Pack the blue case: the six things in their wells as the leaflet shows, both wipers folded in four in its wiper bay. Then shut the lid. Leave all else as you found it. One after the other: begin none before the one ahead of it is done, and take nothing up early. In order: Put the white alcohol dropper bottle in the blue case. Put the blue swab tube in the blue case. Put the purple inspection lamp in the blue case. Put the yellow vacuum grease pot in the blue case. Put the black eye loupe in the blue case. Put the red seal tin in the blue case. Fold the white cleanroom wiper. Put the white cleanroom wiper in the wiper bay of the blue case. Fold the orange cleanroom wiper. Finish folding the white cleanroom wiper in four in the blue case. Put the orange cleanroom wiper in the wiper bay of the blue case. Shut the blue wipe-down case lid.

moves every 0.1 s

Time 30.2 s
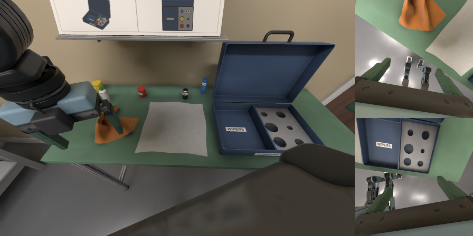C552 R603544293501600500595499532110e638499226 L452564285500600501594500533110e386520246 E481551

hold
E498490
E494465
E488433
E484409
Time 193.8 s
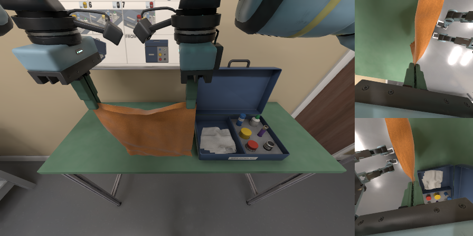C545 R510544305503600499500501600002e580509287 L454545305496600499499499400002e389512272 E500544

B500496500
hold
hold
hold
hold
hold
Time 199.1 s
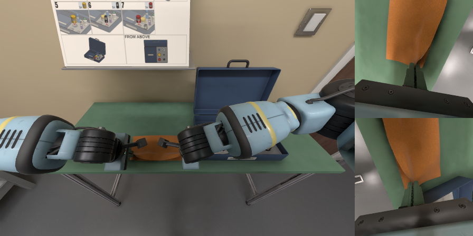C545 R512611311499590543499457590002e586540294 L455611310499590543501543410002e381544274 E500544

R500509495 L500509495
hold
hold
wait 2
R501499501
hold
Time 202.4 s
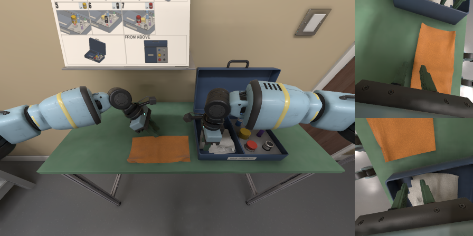C545 R532609319500600502501498600030e601541289 L480608335550587501501500400030e394552284 E500544

R502520500502501501500
R501515500501500500500
R500508500
R499502502
R500502505
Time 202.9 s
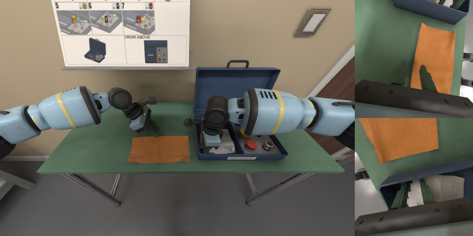C545 R532614320500600503501497600030e602545289 L480608335550587501501500400030e394552284 E500544

R500502507500500500493
R500502507
R500502505500500500493
R500503502500500500493
hold
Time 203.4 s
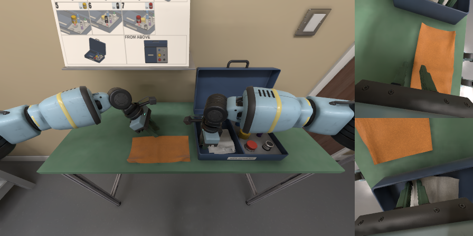C545 R533614323500600504501496600015e601545289 L480608335550587501501500400030e394552284 E500544

R500503500499500500494
hold
R500503499499500500497
hold
R500503498500500500497
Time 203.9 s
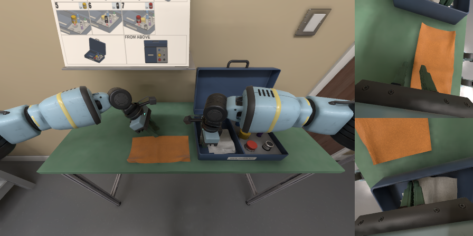C545 R533614323500600504501496600002e601545289 L480608335550587501501500400030e394552284 E500544

hold
hold
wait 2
R500503499499500500504
R502499498498499501500
R506492497497499501500
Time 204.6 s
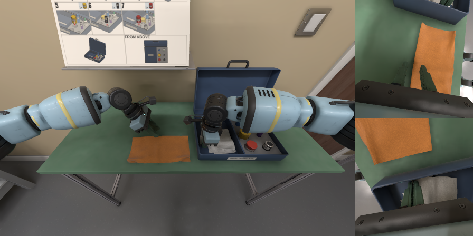C545 R533614323500600503501497600002e601545289 L480608335550587501501500400030e394552284 E500544

R510486497497500500500
R514485496497500500500
R516491495
R516500494
R511507494
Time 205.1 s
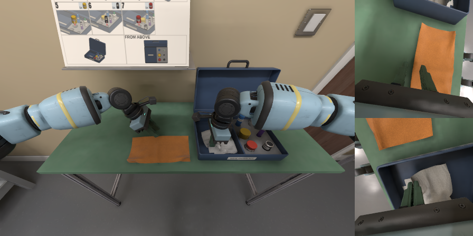C545 R539609320499600499500501600002e608543285 L480608335550587501501500400030e394552284 E500544

R503511496
R498510499
hold
R500502500
hold
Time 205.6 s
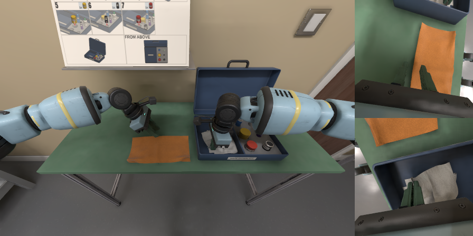C545 R541613319499600499500501600002e608545285 L480608335550587501501500400030e394552284 E500544

hold
hold
R500500500500500500516
R500497500
R500485500
R499474500500500500512
